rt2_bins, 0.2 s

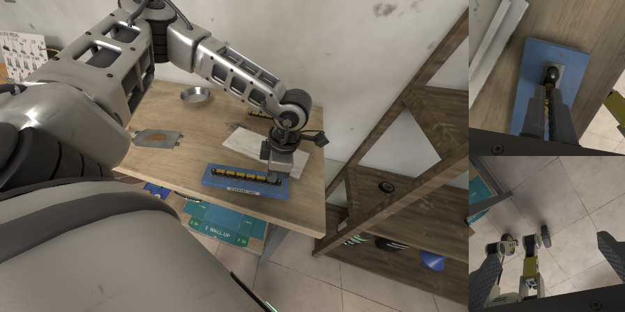R 373 -279 235, 0 0 -100, 0 -100 0, 110. L 377 133 53, 0 0 -100, -89 -47 0, 6. Base. Head 39 48. Camera 102 49 429, 53 42 -74, 62 -78 0

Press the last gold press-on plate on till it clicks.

0 128 128 128 128 128 128 0 128 128 124 128 128 128 236 128 128 128 128 128
